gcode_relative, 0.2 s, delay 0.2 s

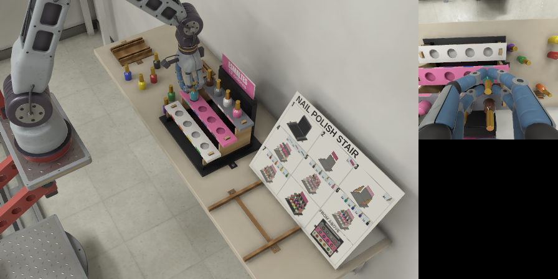R 732 -105 171, -1 0 -100, 3 100 0, 0, tips 18 -8 146, 18 5 146, -18 13 147, -18 -14 147. Base. Camera 186 -1072 1215, 35 54 -77, 84 -54 1

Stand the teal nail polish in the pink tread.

G91 G1 X0.3 Y-0.1 Z-3.2
M100 (thumb) 0.0 -1.1 0.3
M100 (index) 0.0 1.5 -0.1
